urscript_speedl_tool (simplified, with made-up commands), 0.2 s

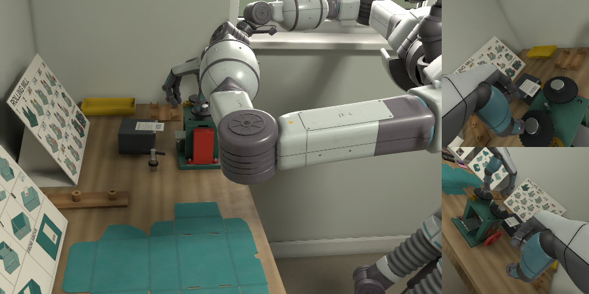R 36 560 1587, -12 99 -8, -83 -14 -54, 37, tips 21 29 153, 33 87 154, 9 86 154. L -75 553 1326, -8 100 5, 92 9 -38, 48, tips 20 -21 153, 33 -90 154, 9 -90 154. Base. Camera 758, 2 47 88, 100 -5 0

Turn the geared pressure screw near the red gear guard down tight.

right: speedl(in_tool([0.000, 0.000, 0.000, 0.00, 0.00, 0.00]), a=5)
right: rq_move(175)
right: set_thumb([0.000, 0.000, 0.000])
right: set_index([0.000, 0.000, 0.000])
right: set_middle([0.000, 0.000, 0.000])
left: speedl(in_tool([0.120, -0.022, 0.003, 0.00, 0.00, 0.00]), a=5)
left: rq_move(162)
left: set_thumb([-0.006, -0.011, 0.000])
left: set_index([0.000, 0.000, 0.000])
left: set_middle([0.000, 0.000, 0.000])
set_base([0.000, 0.000, 0.00])
